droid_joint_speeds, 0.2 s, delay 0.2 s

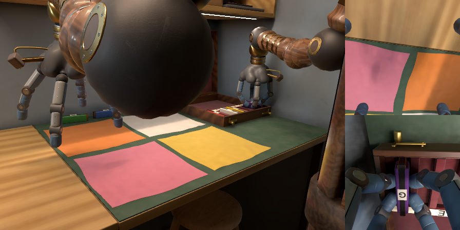R joints -17 14 37 88 -13 -90 -75, 646 -397 45, 12 -12 -99, 59 81 -3, 28, tips 0 -24 177, 24 1 177, 1 24 177, -23 -1 177. L joints -46 -24 53 125 18 -102 -113, 438 386 128, 14 2 -99, 40 91 8, 195, tips 0 110 179, 110 0 179, 0 -110 179, -110 0 179. Torso joints 550. Base. Camera -223 471 324, 85 -46 -28, -47 -88 3

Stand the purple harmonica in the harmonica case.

[0.00, -0.01, 0.00, 0.01, 0.00, 0.00, 0.00, 0.93, 0.000, 0.000, 0.000, 0.000, 0.000, 0.000, 0.000, 0.000, 0.000, 0.000, 0.000, 0.000, 0.00, 0.00, 0.00, 0.00, 0.00, 0.00, 0.00, 0.00, 0.000, 0.000, 0.000, 0.000, 0.000, 0.000, 0.000, 0.000, 0.000, 0.000, 0.000, 0.000, 0.000, 0.000, 0.000, 0.00]
